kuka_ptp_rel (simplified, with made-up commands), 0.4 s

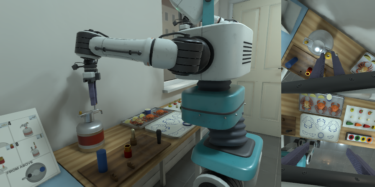R joints 166 62 -129 100 -53 115 -146, 330 -370 482, 0 0 -100, 0 -100 0, 128. L joints 102 26 -103 62 -77 88 77, 592 206 236, 0 1 -100, 67 -74 0, 22. Torso joints 404. Base. Camera -166 671 441, 65 -73 -20, -75 -66 -6

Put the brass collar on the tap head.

L: PTP_REL {A1 -1.62, A2 0.09, A3 -0.42, A4 0.29, A5 -0.75, A6 -1.74, A7 0.18}
L: GRIP(0.5)
